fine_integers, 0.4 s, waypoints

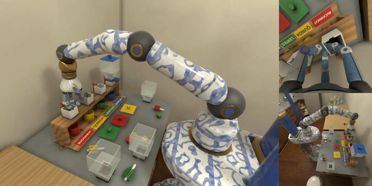R 685 44 178, 1 5 -100, 87 50 4, 5, tips 0 -10 146, 11 7 147, -8 3 146. Base. Camera 211 476 609, 27 -82 -51, -93 -35 7
68495,4391,17769,-15645,-27060,-780,529,0,-1001,14577,1128,676,14687,-810,339,14597,0,0,0

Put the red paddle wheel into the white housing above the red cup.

67983,3743,20811,-15525,-27131,-779,1550,0,-1582,14673,1401,816,14678,-1310,739,14597,24,-6,-5
